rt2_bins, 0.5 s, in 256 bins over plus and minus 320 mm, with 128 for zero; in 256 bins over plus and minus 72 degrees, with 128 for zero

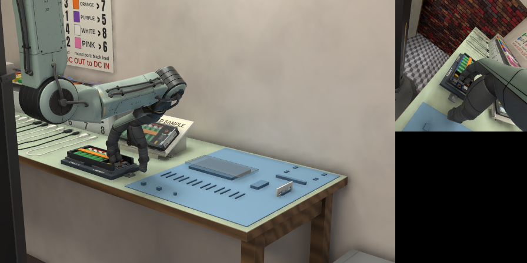R 129 336 39, -3 2 -100, -91 42 4, 84, tips 20 5 149, 31 108 150, 9 108 149, -14 48 80. Camera 739 -1201 596, -25 93 -28, 96 26 0

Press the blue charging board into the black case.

0 131 128 139 129 128 123 116 128 132 128 128 123 128 128 123 128 128 128 128
